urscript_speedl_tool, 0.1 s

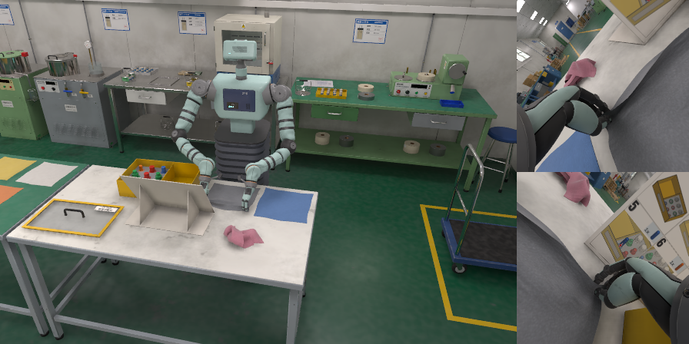R -285 1222 1771, 0 100 0, -24 0 -97, 0, tips 13 38 101, 24 44 103, 3 47 103. L -58 1221 1719, 0 100 -1, 24 1 97, 0, tips 14 -38 101, 19 -48 103, 4 -47 102. Base. Camera 1232, 0 50 87, 100 -1 0

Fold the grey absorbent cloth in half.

speedl(in_tool([0.000, -0.010, 0.002, 0.00, 0.00, 0.00]), a=5) # right
rq_move(255) # right
set_thumb([0.000, 0.000, 0.000]) # right
set_index([0.000, 0.000, 0.000]) # right
set_middle([0.000, 0.000, 0.000]) # right
speedl(in_tool([-0.004, 0.009, -0.001, 0.00, 0.00, 0.00]), a=5) # left
rq_move(255) # left
set_thumb([0.000, -0.017, -0.009]) # left
set_index([-0.007, 0.012, -0.007]) # left
set_middle([-0.001, 0.014, -0.005]) # left
set_base([0.000, 0.000, 0.00])
